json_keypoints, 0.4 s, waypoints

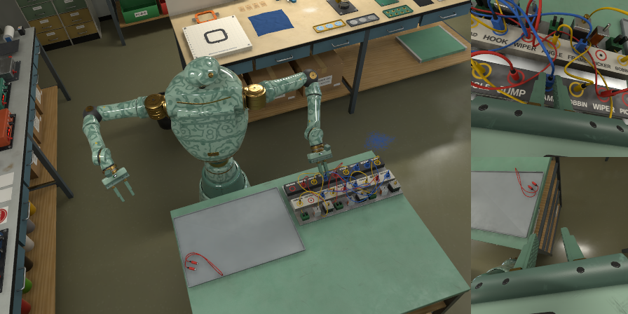R 459 -375 241, 57 41 -71, 58 -81 0, 40. L 310 553 68, 73 18 -66, 24 -97 0, 14. Base. Camera 1457 203 1640, -64 -4 -77, 4 99 -9
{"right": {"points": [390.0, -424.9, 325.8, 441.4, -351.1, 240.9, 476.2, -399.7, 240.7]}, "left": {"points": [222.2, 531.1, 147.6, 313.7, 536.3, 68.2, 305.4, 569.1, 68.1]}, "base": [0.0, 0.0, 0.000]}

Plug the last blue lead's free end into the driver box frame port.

{"right": {"points": [391.0, -424.2, 325.5, 442.3, -350.4, 240.6, 477.1, -399.1, 240.4]}, "left": {"points": [225.4, 532.1, 136.0, 312.5, 542.8, 53.4, 307.4, 562.6, 53.2]}, "base": [0.1, -0.2, 0.000]}
